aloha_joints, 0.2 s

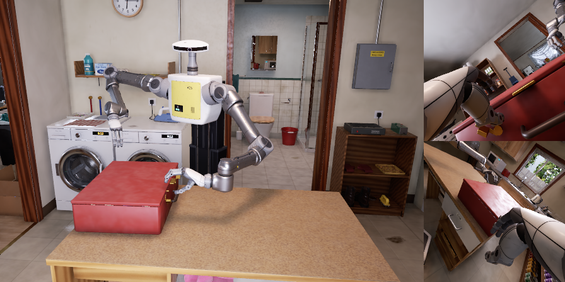R joints 30 101 -73 145 31 -13 32, 394 -283 188, 7 11 -99, 57 81 14, 44, tips 14 21 134, 25 81 135, 6 81 135, -11 82 132. L joints 12 48 -8 85 141 -54 -89, 610 305 146, 41 -71 -57, -30 49 -82, 56, tips 13 -15 134, 25 -87 135, 6 -87 135, -12 -87 132. Torso joints 805. Base. Camera 1660 1204 729, -80 -53 -27, -55 83 1
[0.203, 0.846, -0.138, 1.491, 2.452, -0.944, -1.548, 0.54, 0.013, -0.015, 0.134, 0.025, -0.087, 0.135, 0.006, -0.087, 0.135, -0.012, -0.087, 0.132, 0.520, 1.757, -1.276, 2.523, 0.543, -0.224, 0.563, 0.42, 0.014, 0.021, 0.134, 0.025, 0.081, 0.135, 0.006, 0.081, 0.135, -0.011, 0.082, 0.132, 0.805, 0.000, 0.000, 0.000]

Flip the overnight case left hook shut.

[0.254, 0.832, -0.140, 1.409, 2.444, -0.984, -1.553, 0.58, 0.012, -0.012, 0.134, 0.025, -0.090, 0.135, 0.006, -0.090, 0.135, -0.012, -0.090, 0.132, 0.519, 1.755, -1.276, 2.522, 0.542, -0.223, 0.563, 0.42, 0.014, 0.021, 0.134, 0.025, 0.080, 0.135, 0.006, 0.081, 0.135, -0.011, 0.082, 0.132, 0.805, 0.000, 0.000, 0.000]
